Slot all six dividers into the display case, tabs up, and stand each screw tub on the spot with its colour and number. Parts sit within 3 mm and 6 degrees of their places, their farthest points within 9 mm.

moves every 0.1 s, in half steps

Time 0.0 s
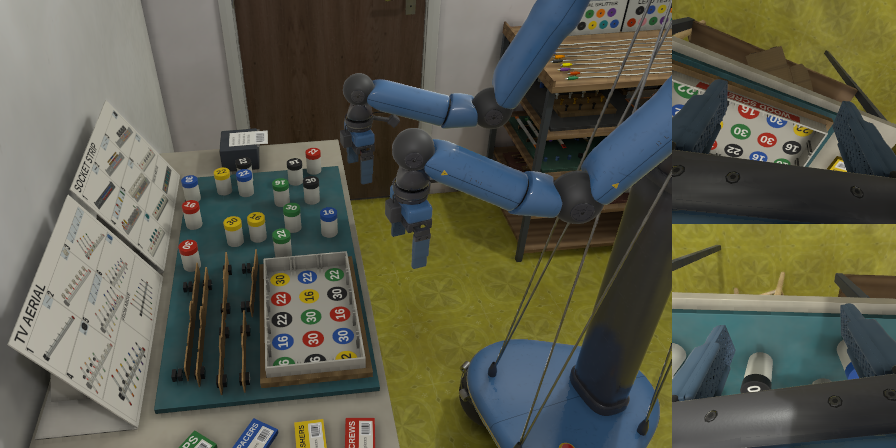C538 R508729596500600500531500405094e587682590 L530708492500600500532500405094e606674488

hold
B501500501
B504501502
B507502504
B511502506
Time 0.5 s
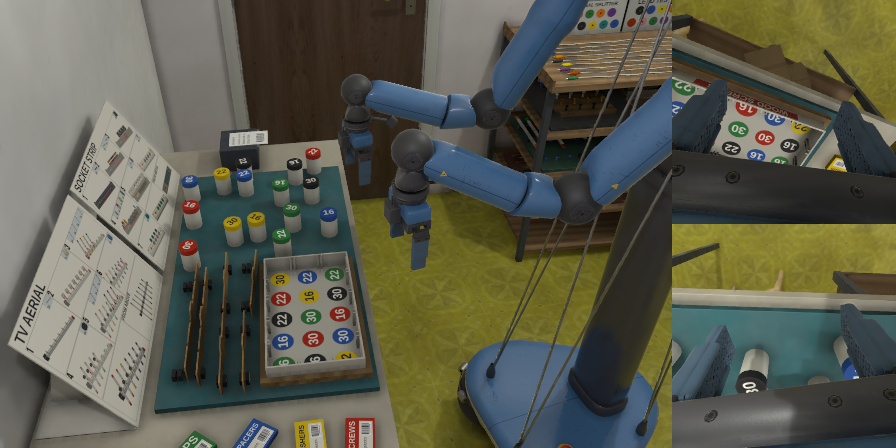C538 R506729594500600500532500405094e585682589 L529707490500600500532500405094e605674487

B514503508
B517504510
B520504512
B523504513
B525505515
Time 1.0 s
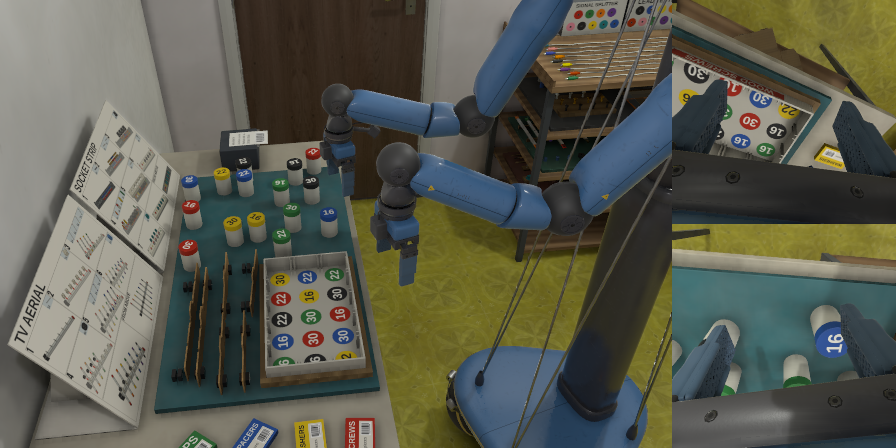C538 R494729581500600500536500407094e574682581 L521708479500600500537500407094e598674479

B527506516
B530507517
L500500498 B532507518
B532507519
B533507520
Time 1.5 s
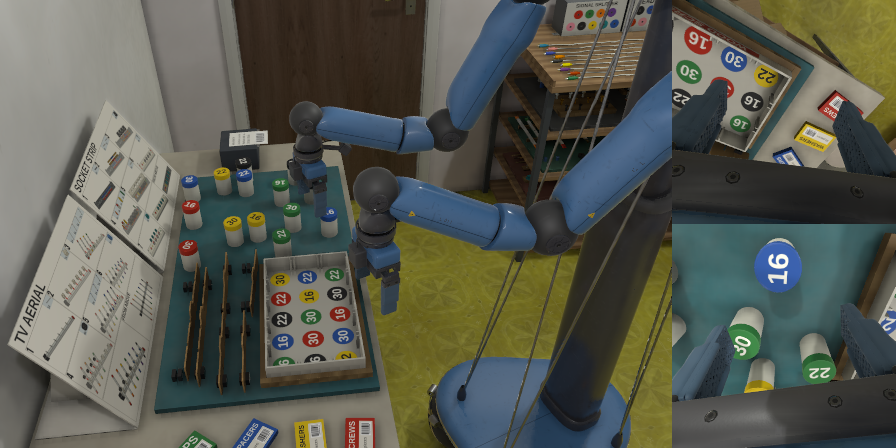C538 R476730560500600500543500410094e557682566 L511708460500600500543500410094e588674466

B534508520
B534508520
B534507520
B534507520
B533507520
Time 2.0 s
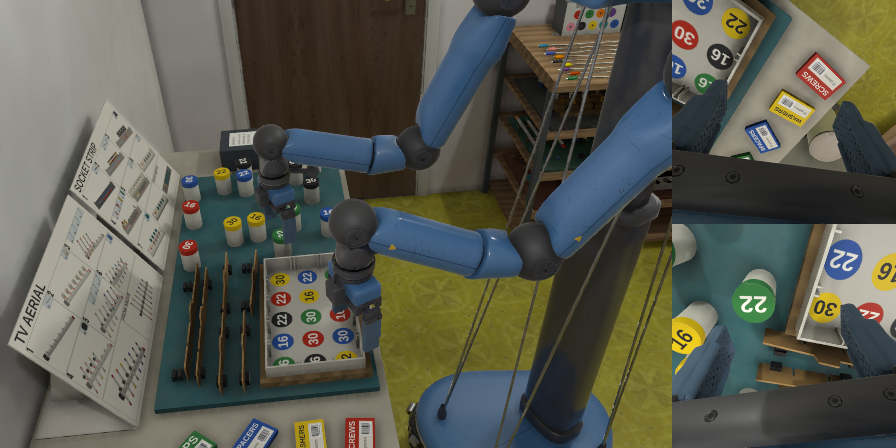C538 R459730535500600500550500413094e539682547 L501708438500600500550500413094e577674451

B532507519
B530507518
B528506516
B527506515
B524505514
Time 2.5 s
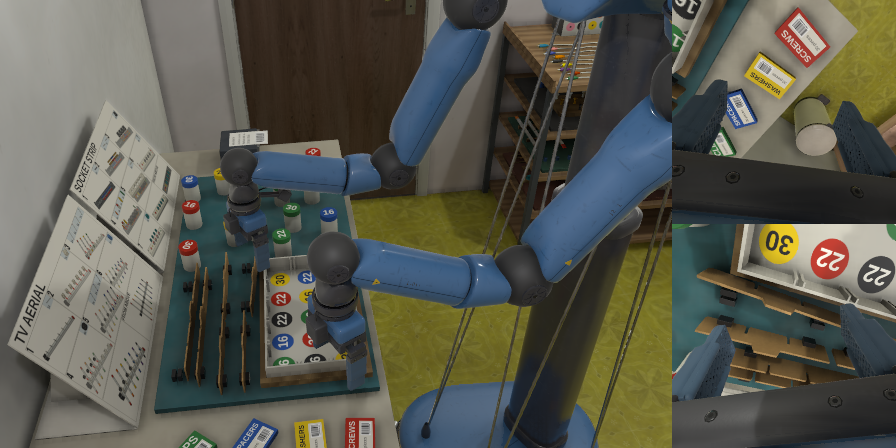C538 R445730513500600500555500417094e524682530 L494708419500600500556500417094e569674436

B521504513
B518504511
B516503509
B513503507
B509502505
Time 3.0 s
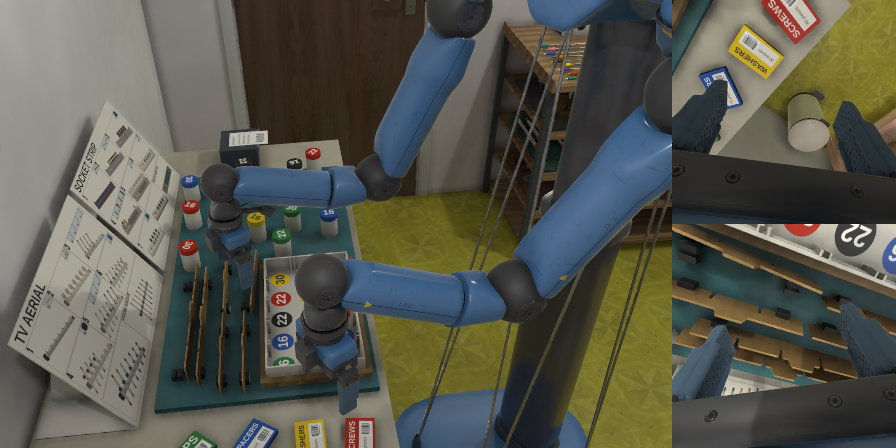C538 R439730501500600500558500419094e516682520 L491708409500600500559500419094e565674428

R502498502 B505501503
hold
hold
hold
hold
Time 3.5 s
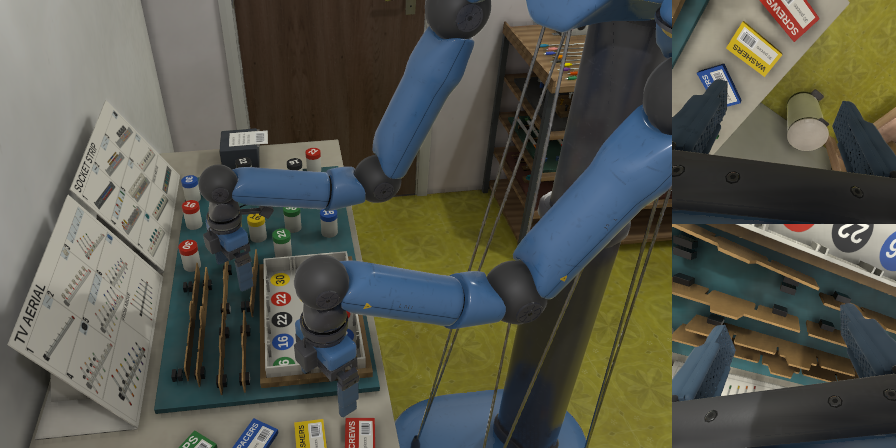C538 R438729500500600500559500419094e515682518 L491708408500600500559500419094e564674427

hold
hold
R495500497500496500500 L506502501500500502500
R491502496500488500460 L519504504499500504500
R478506492500470500460 L547510509498500509500
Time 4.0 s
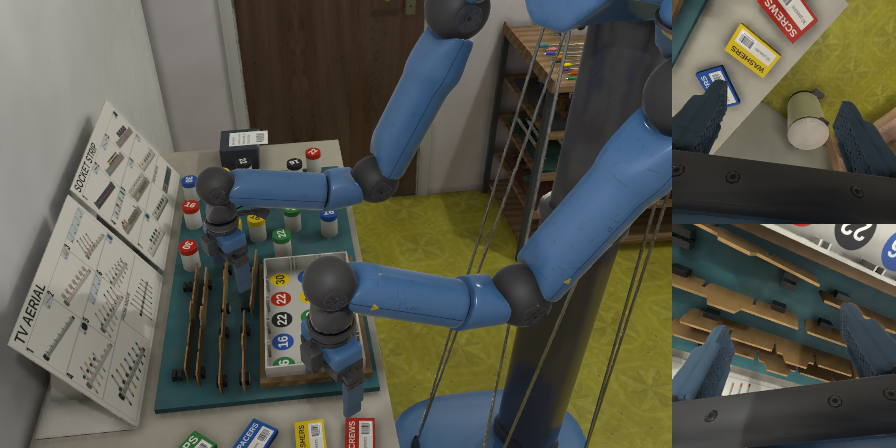C538 R436730499500600500565500424094e514682518 L494708408497600499559501419094e567676427

R465510489500454500460 L574518514498502511500
R454512483500442500500 L599524517498502509500
R447514478500434500460 L614528520
R444516477500430502460 L619530521498502500500
R445516479498430502460 L621532522500502498500
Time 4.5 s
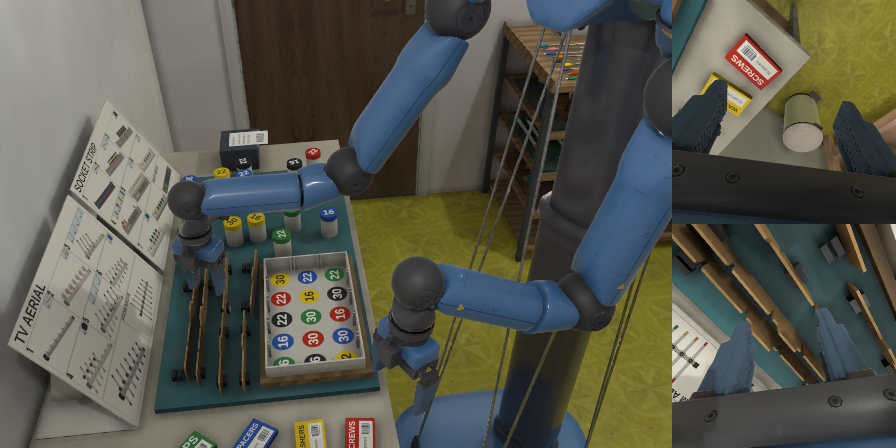C538 R423734494500600500597500474054e501674514 L523716414492600497557503418094e596688434

R451514481498438500460 L623530522503502493500
R458510486500448500460 L623530522502502489500
R473506489500464502471 L623530522502502489500
R487502495500482502500 L623530522502500489500
R496500499 L623530522503500493500
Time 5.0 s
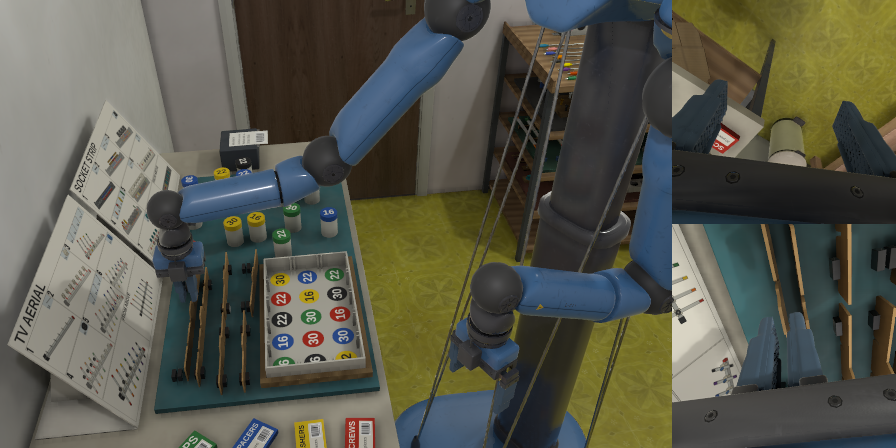C538 R414737491500600500600500509013e491666511 L554723420499600499556500417094e627688444

L621530522502502498500
L621530522
L619528521500502500500
L604524520
L585522517
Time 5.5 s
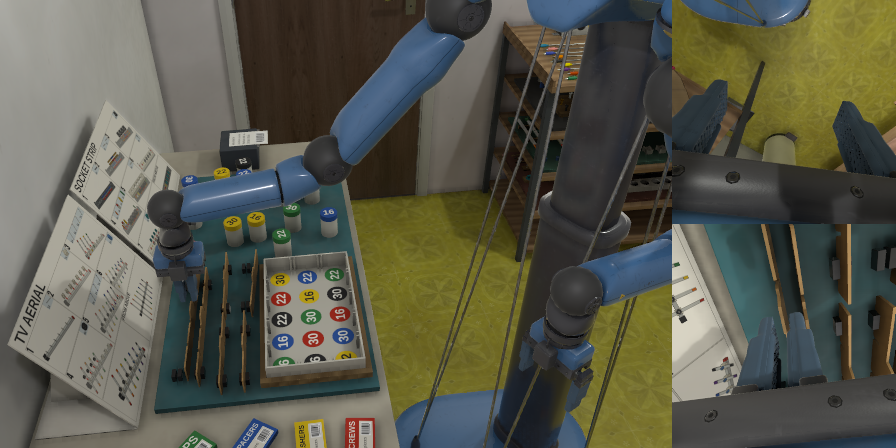C538 R415737491500600500600500509013e491666511 L589732426499600501555501417094e657675463

L555514509
L527506505
L508502500500502498500
hold
hold
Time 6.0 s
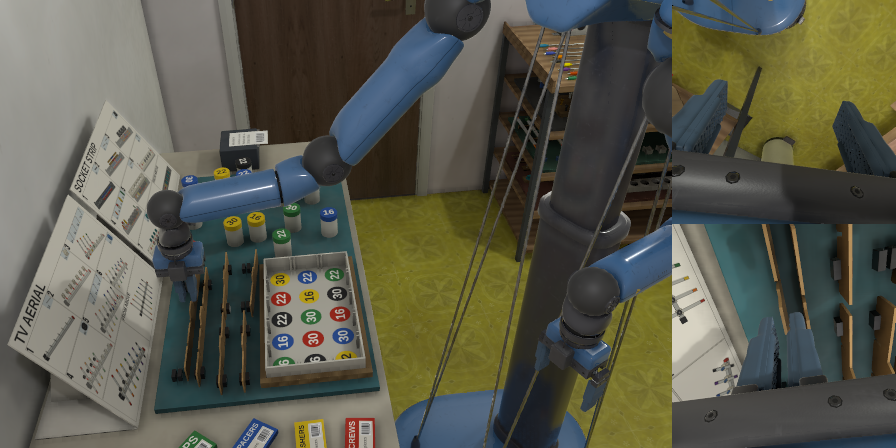C538 R414737491500600500600500509013e491666511 L594733427500600500554500416094e661669471

L502500500
hold
hold
hold
hold
hold
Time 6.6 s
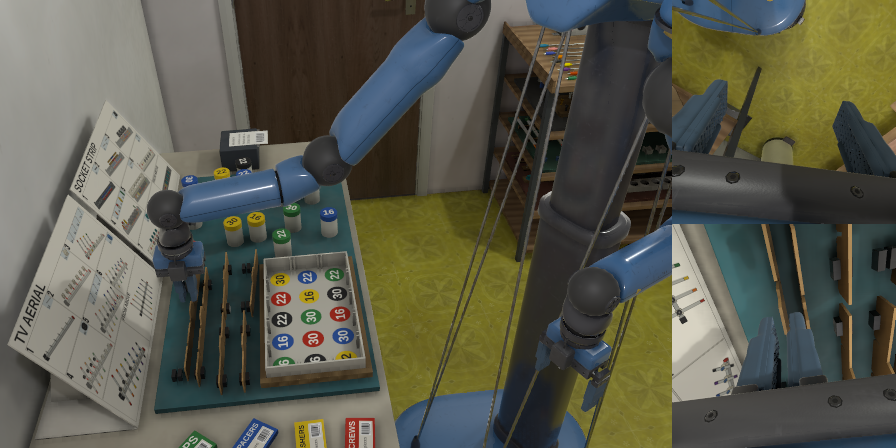C538 R414737491500600500600500509013e491666511 L595733427500600500554500416094e661669471

hold
R499510496500498500500
R499522494
R497532495498498500500
R498538498
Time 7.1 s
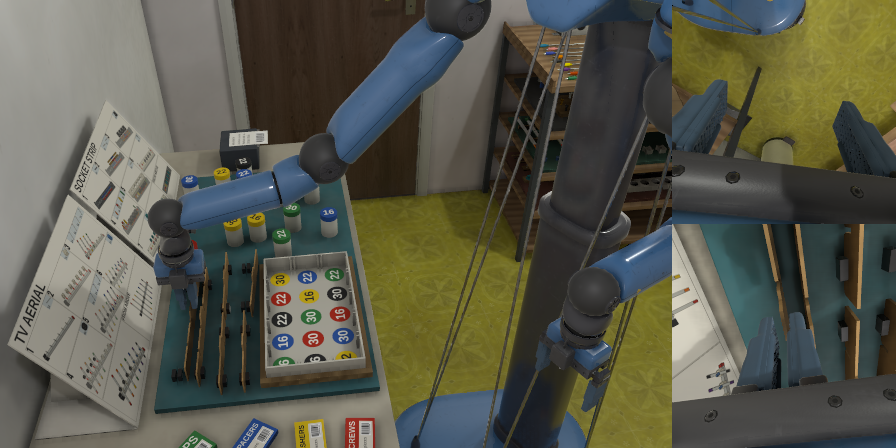C538 R414741490500600500599500510013e489664510 L595733427500600500554500416094e661669471

R500532500
R500520500500500500487
R500512500
R502506500
R500502500
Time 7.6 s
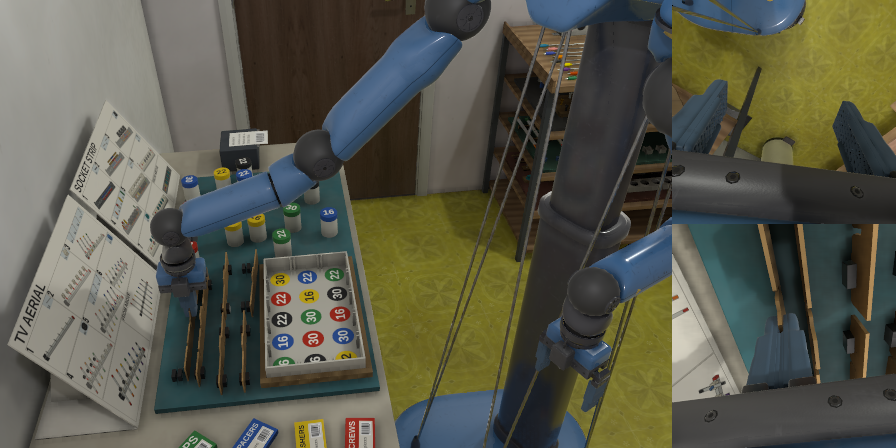C538 R414747490500600500599500510003e487662510 L595733427500600500554500416094e661669471

hold
hold
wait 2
R500492500
R500478500
R500452500
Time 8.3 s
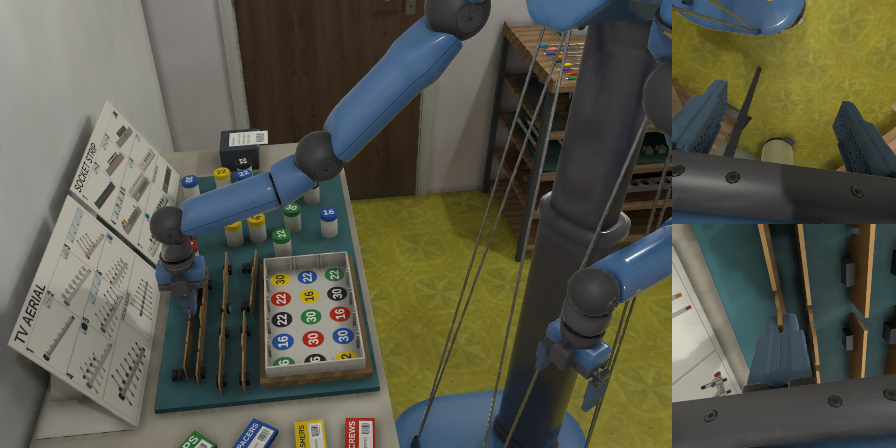C538 R414745490500600500599500510002e488663510 L594733427500600500554500416094e661669471

R502430500
R502430500
R506442501
R520466500
R539490500
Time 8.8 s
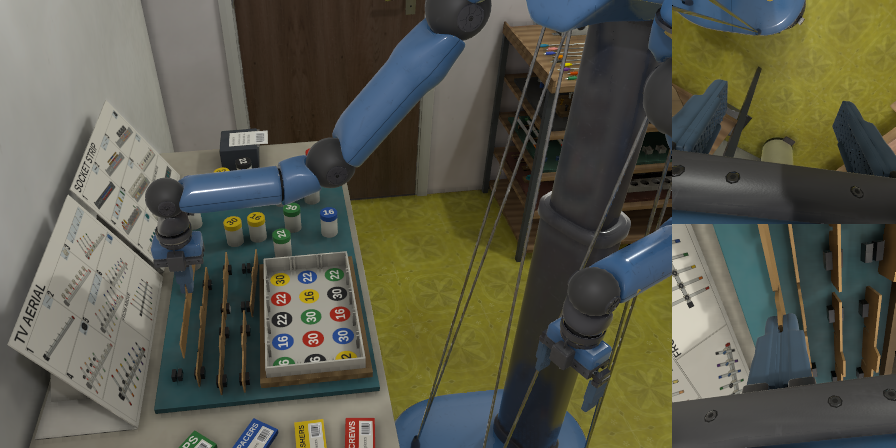C538 R416729490500600499599500510002e493668511 L595733427500600500554500416094e661669471

R569500500
R596500501498500500500
R613500502496500499500
R619498502
R621500502498500498500
